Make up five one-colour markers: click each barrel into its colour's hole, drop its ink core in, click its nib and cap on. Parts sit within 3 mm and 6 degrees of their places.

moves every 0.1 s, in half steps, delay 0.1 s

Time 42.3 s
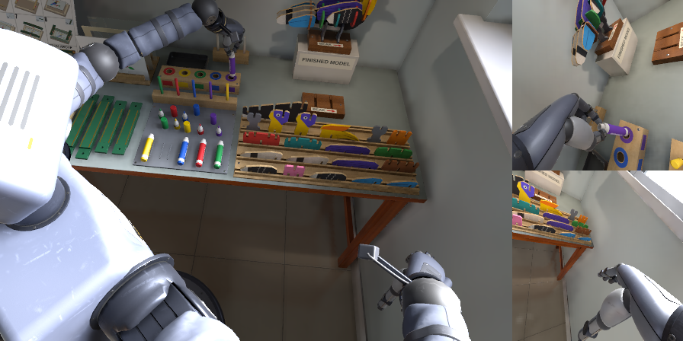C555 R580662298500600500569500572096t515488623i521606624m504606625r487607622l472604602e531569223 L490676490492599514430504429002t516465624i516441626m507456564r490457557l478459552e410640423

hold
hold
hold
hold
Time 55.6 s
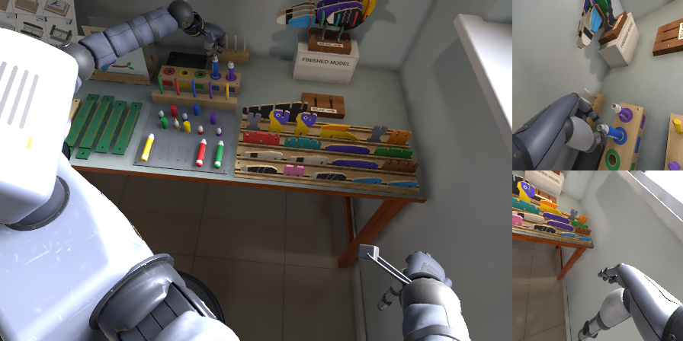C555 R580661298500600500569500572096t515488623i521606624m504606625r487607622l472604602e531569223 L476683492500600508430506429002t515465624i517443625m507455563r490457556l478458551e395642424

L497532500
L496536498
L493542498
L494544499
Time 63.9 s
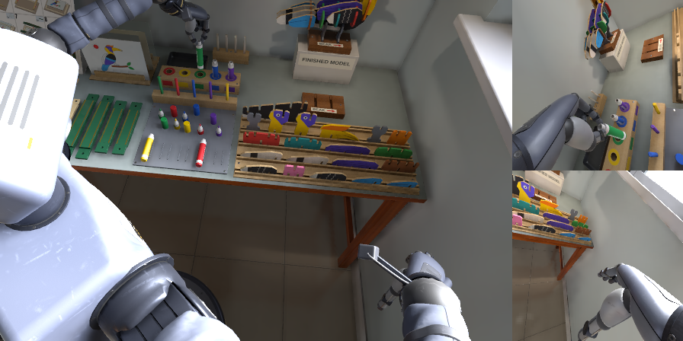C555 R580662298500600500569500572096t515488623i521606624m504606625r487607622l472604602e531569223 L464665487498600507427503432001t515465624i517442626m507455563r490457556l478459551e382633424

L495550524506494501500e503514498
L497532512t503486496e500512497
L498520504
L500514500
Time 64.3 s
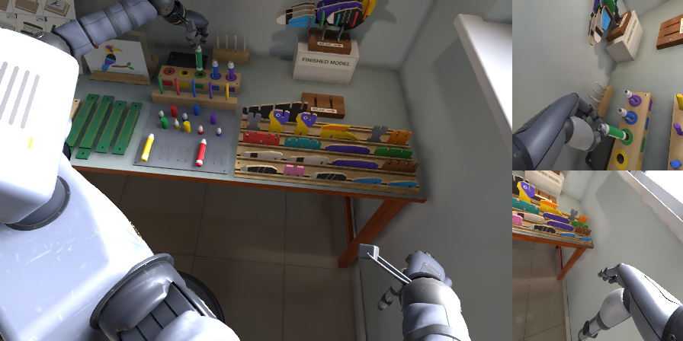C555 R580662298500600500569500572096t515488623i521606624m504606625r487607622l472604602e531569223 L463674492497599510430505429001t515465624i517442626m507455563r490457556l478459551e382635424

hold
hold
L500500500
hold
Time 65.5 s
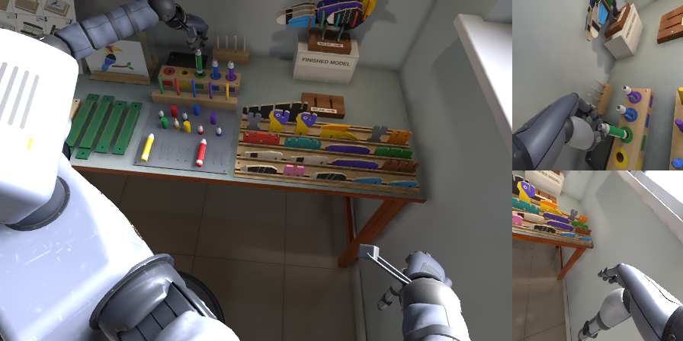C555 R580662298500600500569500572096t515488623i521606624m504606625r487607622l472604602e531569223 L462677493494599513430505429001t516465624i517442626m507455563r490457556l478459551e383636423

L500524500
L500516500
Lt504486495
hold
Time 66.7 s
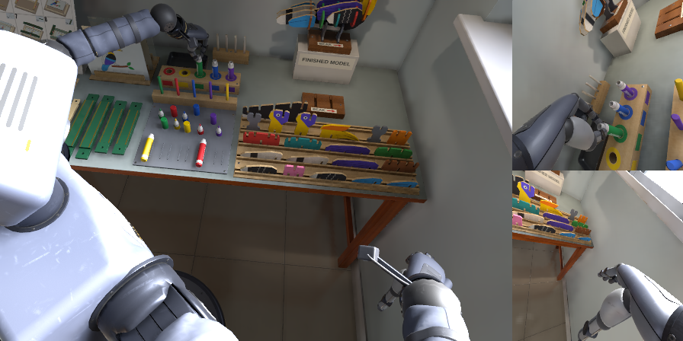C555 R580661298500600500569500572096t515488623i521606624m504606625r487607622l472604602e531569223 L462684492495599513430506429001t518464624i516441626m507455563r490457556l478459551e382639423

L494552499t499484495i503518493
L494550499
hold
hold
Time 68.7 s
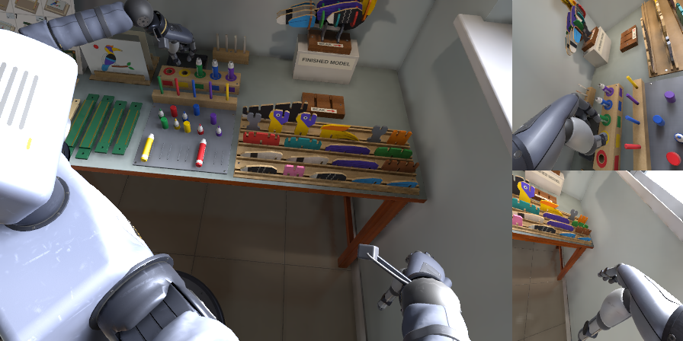C555 R580661298500600500569500572096t515488623i521606624m504606625r487607622l472604602e531569223 L452675472494599512414501450011t515471624i515434625m507456569r490459563l478460556e363631418

L459542413494532505500m500500502l500500502e444472469
L460546415494532505500m500500502r500500502
L460550417495530504500m500500502
L460552417495530504500m500500502r500501501l500500501
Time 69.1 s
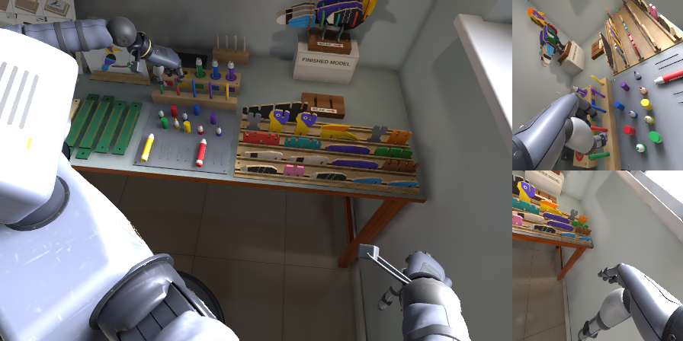C555 R580661298500600500569500572096t515488623i521606624m504606625r487607622l472604602e531569223 L442685451493599510404496474011t515472624i515434625m506457572r490459565l478460559e348624410

L461554419495530504500m500500502
L462554421495530504500l501501501
L462552423495528504500
L469544436495522504500
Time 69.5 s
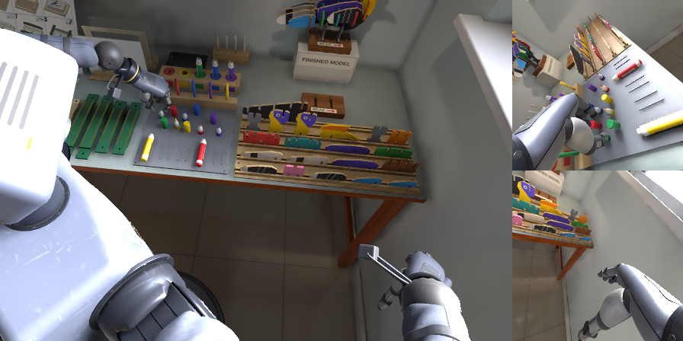C555 R580662298500600500569500572096t515488623i521606624m504606625r487607622l472604602e531569223 L434696434493599509400493496011t515472624i515434625m506457574r490460566l479461560e343618405

L477534452497516502500
L485522471497510502500
L494512485498506501500
hold
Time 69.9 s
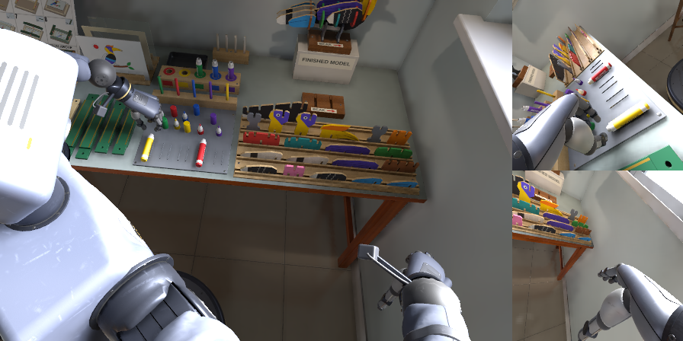C555 R580662298500600500569500572096t515488623i521606624m504606625r487607622l472604602e531569223 L429703425492599508401491506011t515472624i515434625m506457574r490460566l479461560e342617404

hold
hold
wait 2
L500526500
L500546500t500497500i500503500
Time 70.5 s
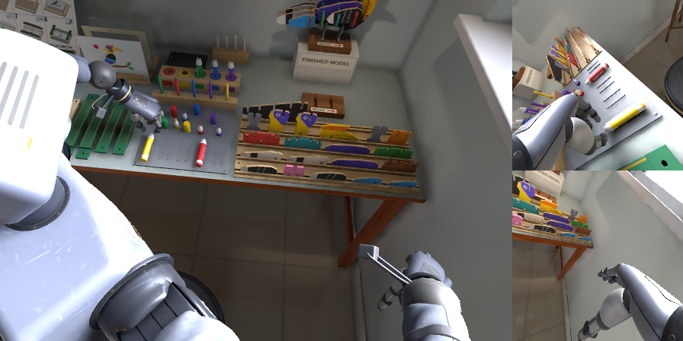C555 R580662298500600500569500572096t515488623i521606624m504606625r487607622l472604602e531569223 L429703424492599508401491507011t515472624i515434625m506457574r490460566l479461560e342617404

L500538500t500496500
L501516502t500496500i500503500
L500504500t500496500i500503500
Lt500497500i500503500
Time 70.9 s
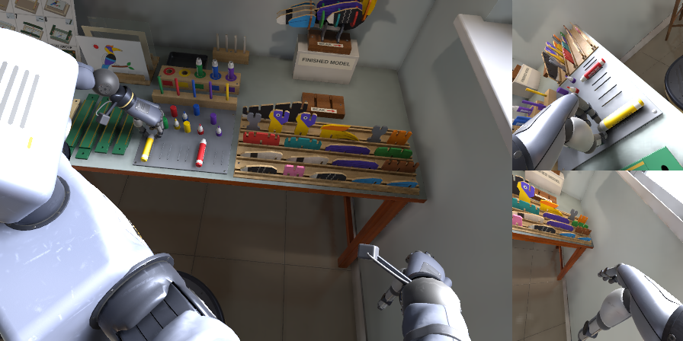C555 R580661298500600500569500572096t515488623i521606624m504606625r487607622l472604602e531569223 L430710424492599508401491507006t515468624i515437625m506457574r490460566l479461560e343621406

Lt500496500
L497504500498500501500t500502500i500504500
Lt501500500i500500501
L496500501498500501500t500499500i500499500l500500499
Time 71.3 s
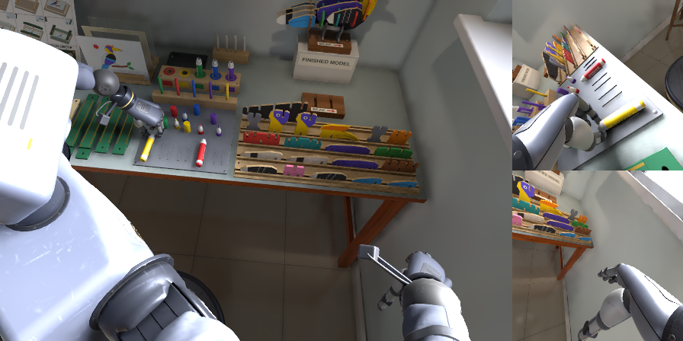C555 R580662298500600500569500572096t515488623i521606624m504606625r487607622l472604602e531569223 L430710424492599508401492507004t515466624i515439625m506457574r490460566l479461560e343621406

L496484501488498501500t500497500i500500499m500500499r500500499
L497464500478494501500
L499452496473492501500i500501500
L499448488470492500500r500500499l500499499
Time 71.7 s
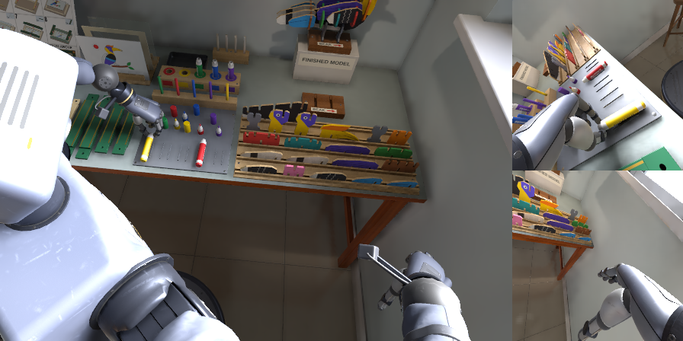C555 R580662298500600500569500572096t515488623i521606624m504606625r487607622l472604602e531569223 L429706424491600500401492506003t515466625i516439625m506457573r490460565l479461559e343620405

L498450481469492499500m500500499
L498456477469492499500
L497462470468494497500i500502500
L496466465469496496500
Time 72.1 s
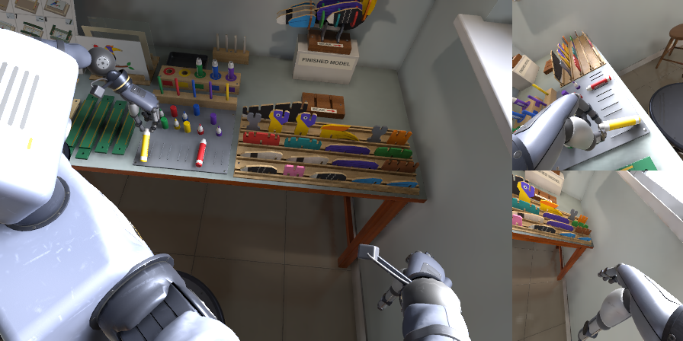C555 R580662298500600500569500572096t515488623i521606624m504606625r487607622l472604602e531569223 L429696420493597477400493502003t515466625i515439625m506457572r490460564l479460558e342617404

L496476468475496496500t500498499
L498484474480496497500
L498492481486498498500
L498498491
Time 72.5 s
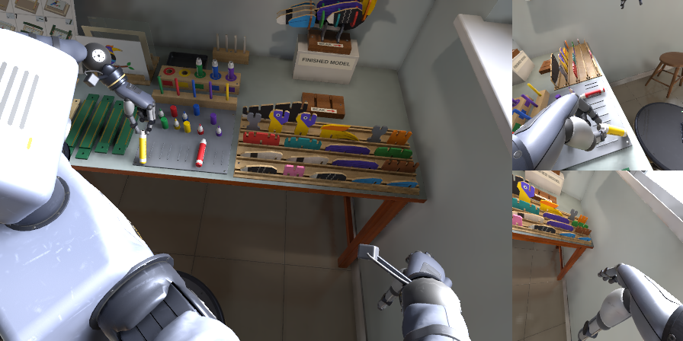C555 R580662298500600500569500572096t515488623i521606624m504606625r487607622l472604602e531569223 L428690412497591458400496499002t515465624i515439626m506457572r490460564l479460558e341615403

L499500498497500500500
L500500500
hold
hold
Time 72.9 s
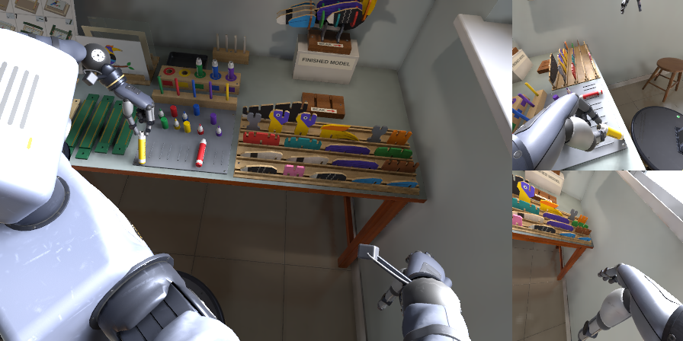C555 R580662298500600500569500572096t515488623i521606624m504606625r487607622l472604602e531569223 L428689411497590456400497500002t515465624i515439626m507457572r490460564l479460558e341615403

Lt501495499i501506498m500500499r500499499l500500499
L500494500t501494499i501507498m500500497r500500497l500500498
L501466502t501493499m500500497
L500434507501498502500m500500497r500500497l500499498
L504412522504492502500m500500497r500499497l501499498
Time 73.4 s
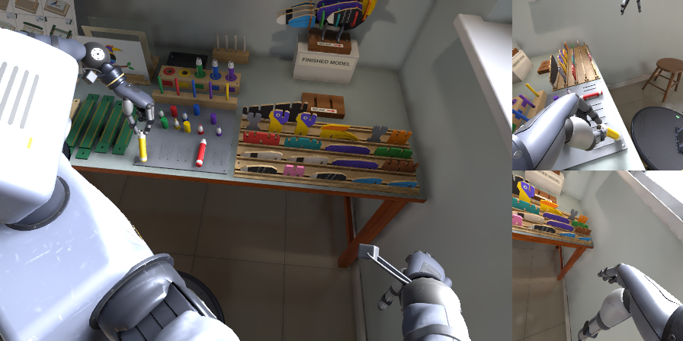C555 R580662298500600500569500572096t515488623i521606624m504606625r487607622l472604602e531569223 L428685412497590456400496500001t515465625i516440625m507457569r490460562l478460556e339612402

L510406540508488501500m500500497l500499498
L515414559512482503500
L517426575514478505500m500499498r499499498l500500498
L521440587516474505500
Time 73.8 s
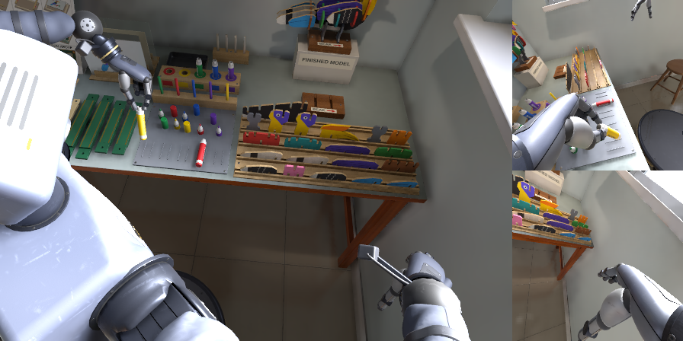C555 R580662298500600500569500572096t515488623i521606624m504606625r487607622l472604602e531569223 L431666422499593463401495488001t515464625i516440625m507456566r490459559l478459554e339611401

L523450593518470507500
L525462596519470506500t500493498i501507498
L525472599519470506500t501492497i502509497m500500499r500499499
L526482601520468507500t501490497i502510497m500500498l500499499
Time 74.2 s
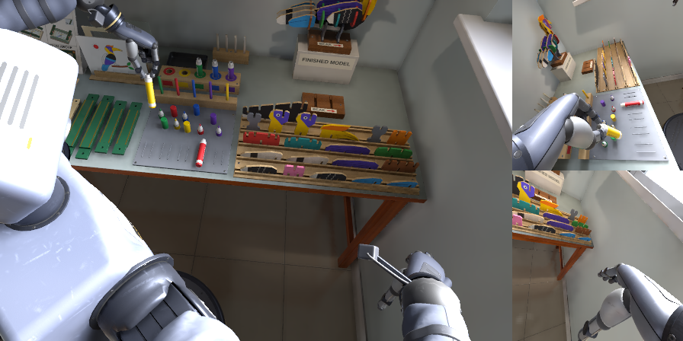C555 R580662298500600500569500572096t515488623i521606624m504606625r487607622l472604602e531569223 L435657439502596473405494470001t515464625i516440625m507455565r490458558l478459553e343616405

L527490602522468506500t501489496i502511496r500499498e548532537
L527500602522468506500t501488496i501512496
L526506601523468508500t502487495i502514495m500500499l500500499
L526518601523468508500
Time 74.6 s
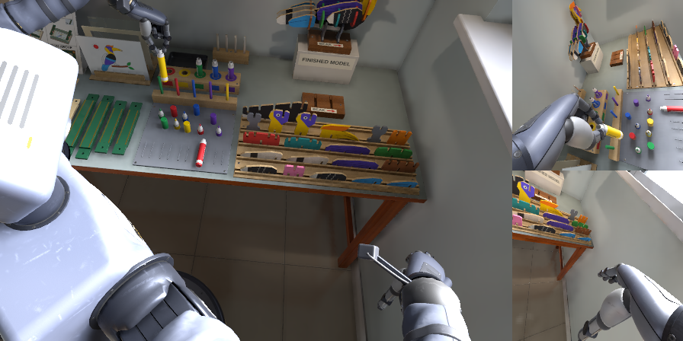C555 R580661298500600500569500572096t515488623i521606624m504606625r487607622l472604602e531569223 L440654462503599488415496447000t515463624i516441625m507455564r490457556l478458552e353624413

L526528601522470506500
L526542594520472507500
L524556585520474507500
L517566562515482504500
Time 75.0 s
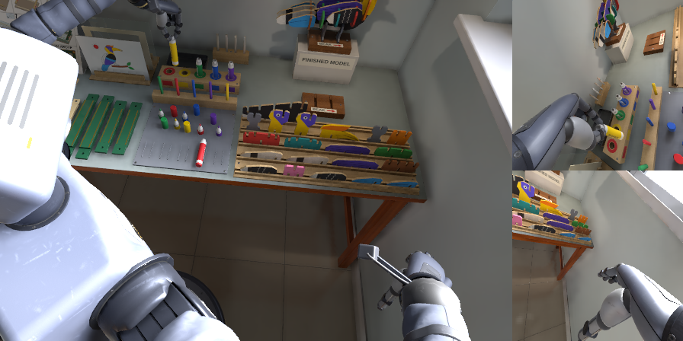C555 R580662298500600500569500572096t515488623i521606624m504606625r487607622l472604602e531569223 L445660483499600502429501429000t515463624i516441625m507455563r490457556l478458551e366630419

L509568536510490503500
L503554518
L502536509503498500500t501490497i501511496
L501524504t500494499i500507498
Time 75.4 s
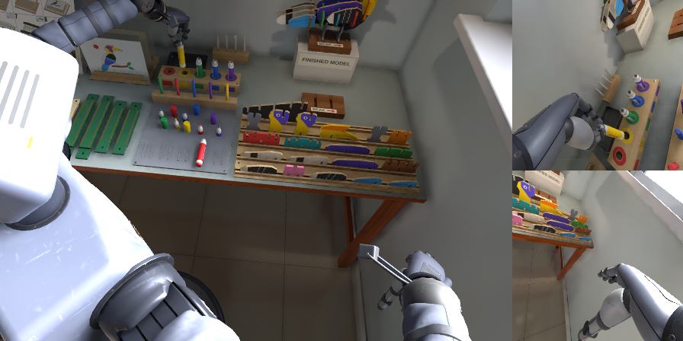C555 R580661298500600500569500572096t515488623i521606624m504606625r487607622l472604602e531569223 L448673493496599510436505423000t515463624i516441625m507455563r490457556l478458551e372636421

L501514502t500496499i500505498m500500501r500500501l501500501
L500506500
Lt501494498m500500502
Lr500500501
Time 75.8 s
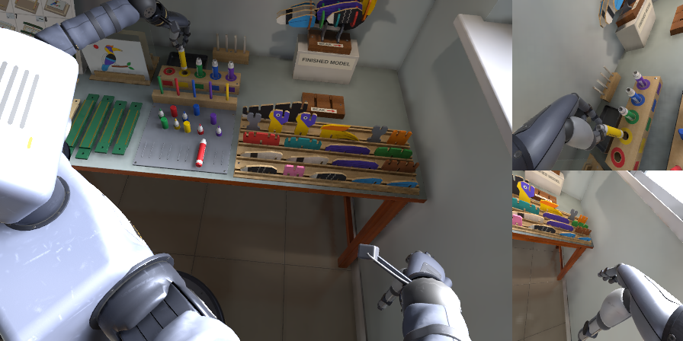C555 R580662298500600500569500572096t515488623i521606624m504606625r487607622l472604602e531569223 L448676494496599510437505423001t515464624i516441625m507455564r490457557l478458552e372636421

hold
hold
L502502499498500501500
L503504498495500504500
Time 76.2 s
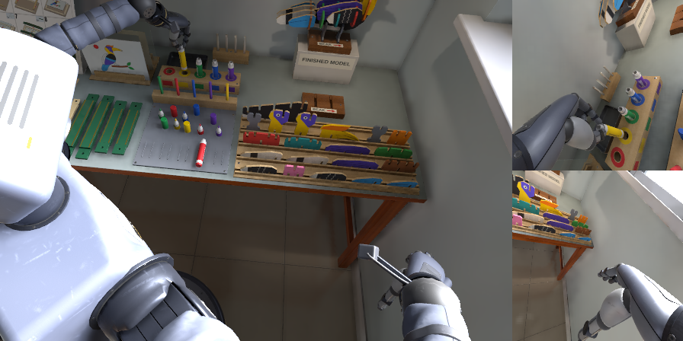C555 R580662298500600500569500572096t515488623i521606624m504606625r487607622l472604602e531569223 L448676494496599510437505423001t515464624i516441625m507455565r490457558l478458552e372636421

L503506498492500503500
L503506500494500502500
L501506502
L500510500
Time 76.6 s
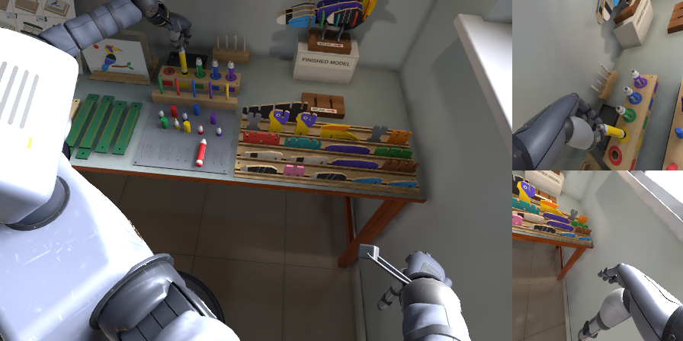C555 R580662298500600500569500572096t515488623i521606624m504606625r487607622l472604602e531569223 L449677494494600506437501423001t515464624i516441625m507455565r490457558l478458552e375637421

L499518498e497498500
L499524498
L500516500
L500506500
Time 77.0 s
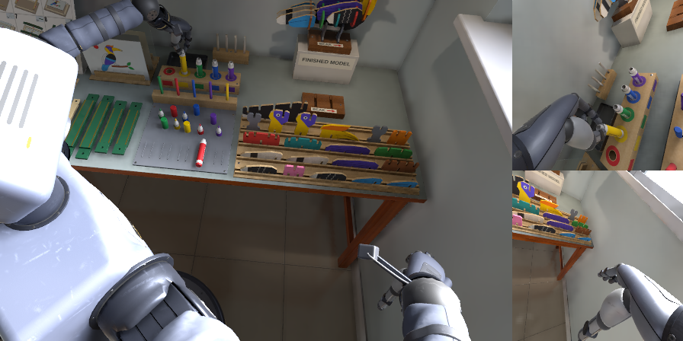C555 R580661298500600500569500572096t515488623i521606624m504606625r487607622l472604602e531569223 L449680493494600506436500423001t515464624i516441625m507455565r490457558l478458552e374637421

hold
hold
hold
L500510500i501507498l500501501
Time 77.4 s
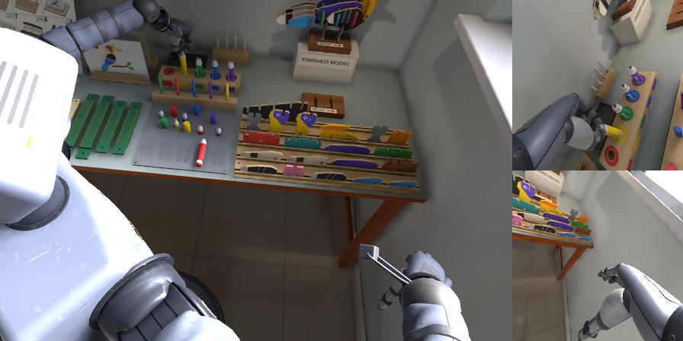C555 R580662298500600500569500572096t515488623i521606624m504606625r487607622l472604602e531569223 L449681493494600506437500423001t515464624i516441625m507455565r490457558l478458552e374637421

L500520500
L500526500t500494498m500500499
L499532498t501492498i502509497r500500499l500499499
L496540498t501491497i502511496
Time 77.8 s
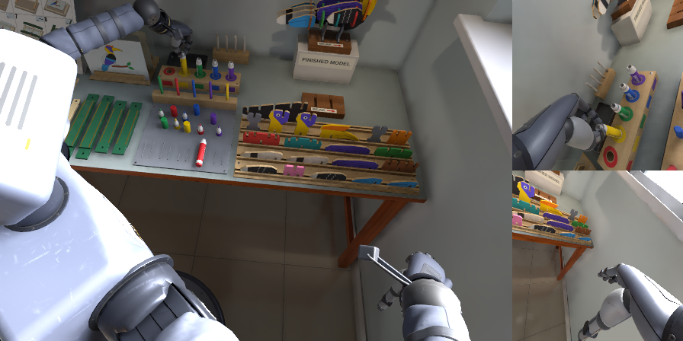C555 R580661298500600500569500572096t515488623i521606624m504606625r487607622l472604602e531568223 L449684493494600506437501423000t515464624i516441625m507455564r490457558l478459553e375638421

L495538496t502489497i502512496m500500499r500499498
L494546495497500502500t502487496i502513496
L493554498t502485495i502514495
L496548501t502484494i502514495l501500499
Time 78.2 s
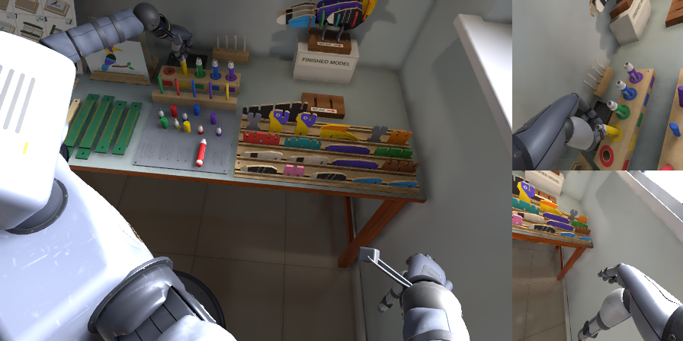C555 R580662297500600500569500572096t515488623i521606624m504606625r487607622l472604602e531569223 L449687492495600507437502423000t515463624i516442624m507455563r490457556l478458552e374639420

Li502514495
hold
hold
L495516504t502488496i502511496
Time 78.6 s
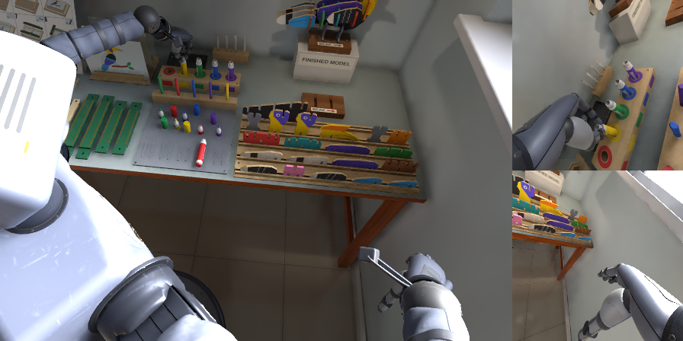C555 R580662297500600500569500572096t515488623i521606624m504606625r487607622l472604602e531569223 L449688493496600507437503423000t515463624i516442624m507455563r490457556l478458551e374640420

L498500504t501496499i501504499
L498498504t500501500i500499500
L498492501t500502500i500498500
L498466497t499502500i499496500
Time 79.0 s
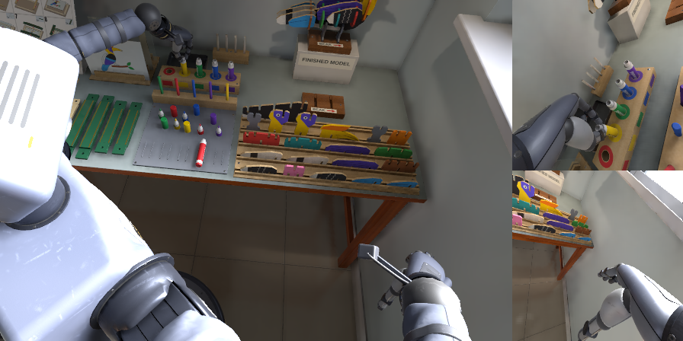C555 R580662298500600500569500572096t515488623i521606624m504606625r487607622l472604602e531569223 L449687493494600505436500423002t515465624i516441625m507455563r490457556l478458551e374640420

L502440489500504500500t500503500i500496500
L511434464498514501500t500505500i499497500m500500502r500501501l500501501
L520446437497524502500t500505500m500501505r500501502
L527472419496532501500i499498500m500502507r500502506l500501504
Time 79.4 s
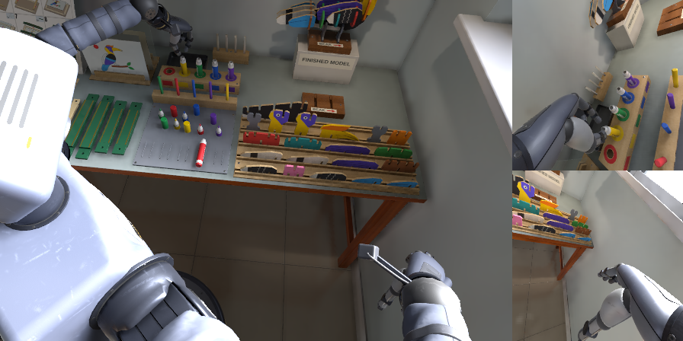C555 R580661298500600500569500572096t515488623i521606624m504606625r487607622l472604602e531569223 L450676488494600505431499427008t515469624i516436625m507456564r490457556l478459551e373636421

L530500410494534502500m499500505r500501504l500501503
L527522407494536502500t501502500m499500502r500501507l501502506
L528532408494536502500i500500501m500500502r500501505l501501504e482500493
L527538409494536502500m500501503l501501504
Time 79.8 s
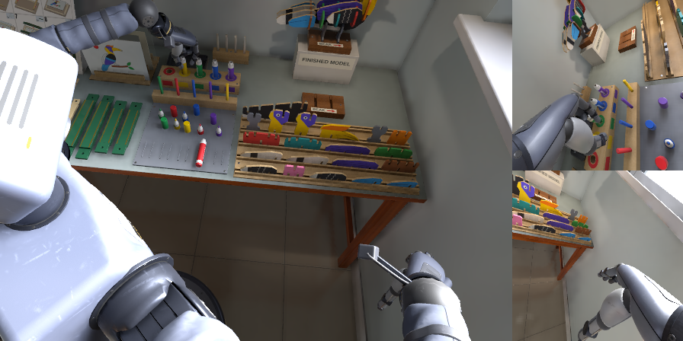C555 R580662298500600500569500572096t515488623i521606624m504606625r487607622l472604602e531569223 L457678466493600504414496450011t515472624i515434625m506457570r490459564l479461557e367635419

L530540410496534501500
L528546411496534501500m500500502r500500501
L526548412494534502500m500499502l500500501
L526550412494534502500
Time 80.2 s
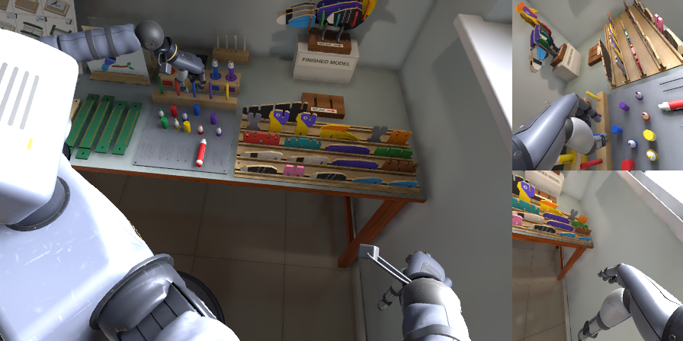C555 R580661298500600500569500572096t515488623i521606624m504606625r487607622l472604602e531569223 L463687447493600502404493473011t515472624i515434626m507457573r490460566l479461559e367638418

L528552414496532501500
L526554415497532502500
L526552418497532502500
L521546432496526501500
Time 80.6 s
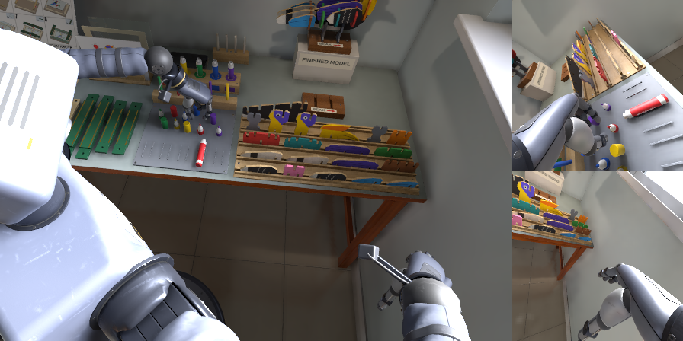C555 R580661298500600500569500572096t515488623i521606624m504606625r487607622l472604602e531569223 L468697431491600502401492494012t515472624i515434626m507457574r490460566l479461560e369642417

L517534450496520501500
L508522471498512501500
L504510485
hold
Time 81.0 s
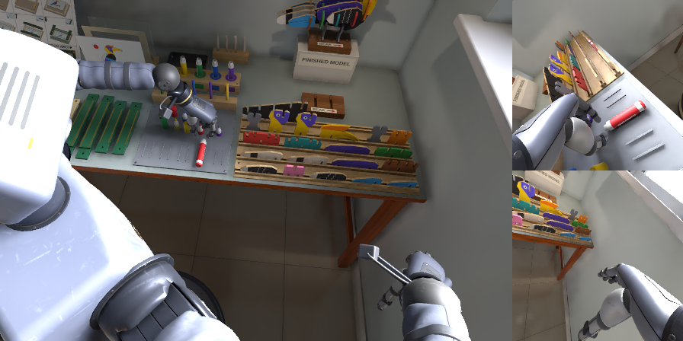C555 R580662298500600500569500572096t515488623i521606624m504606625r487607622l472604602e531569223 L471703421491600501401491507012t515472624i515434626m507457574r490460566l479461560e372647417

L502500499
hold
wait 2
L500524500499502498500
L501544502t500497501i501506500
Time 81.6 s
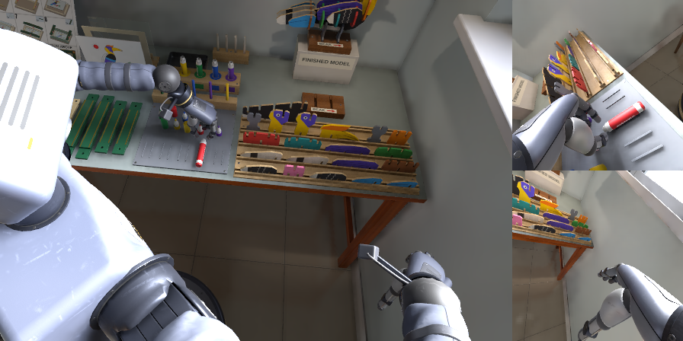C555 R580662298500600500569500572096t515488623i521606624m504606625r487607622l472604602e531569223 L471703421491600501401491507012t515472624i515434626m507457574r490460566l479461560e373648417

L500538500i501507500
L500516500t500496500i501507499
Lt500494500i501507500
Li500506500
